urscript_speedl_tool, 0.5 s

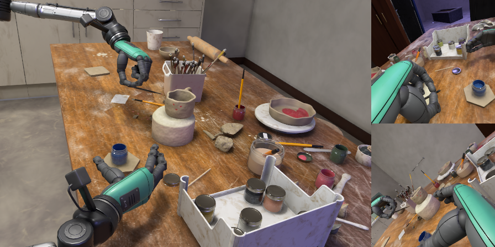R -83 391 549, -29 5 96, 95 -9 29, 96, tips 15 -12 123, 21 106 124, 4 107 125, -12 107 121, -28 103 103. L -109 358 810, 6 89 -45, -86 27 42, 0, tips 18 -38 106, 20 -52 108, 6 -45 65, -10 -42 58, -22 -41 52. Camera 506, 4 49 87, 100 -9 0

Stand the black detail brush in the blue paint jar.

speedl(in_tool([0.000, 0.000, 0.000, 0.00, 0.00, 0.00]), a=5) # right
rq_move(0) # right
set_thumb([0.000, 0.000, 0.000]) # right
set_index([0.000, 0.000, 0.000]) # right
set_middle([0.000, 0.000, 0.000]) # right
set_ring([0.000, 0.000, 0.000]) # right
set_little([0.000, 0.000, 0.000]) # right
speedl(in_tool([0.089, -0.074, 0.000, 0.31, 0.42, -0.47]), a=5) # left
rq_move(255) # left
set_thumb([0.000, 0.000, 0.000]) # left
set_index([0.000, 0.000, 0.000]) # left
set_middle([0.000, 0.000, 0.000]) # left
set_ring([0.000, 0.000, 0.000]) # left
set_little([0.000, 0.000, 0.000]) # left
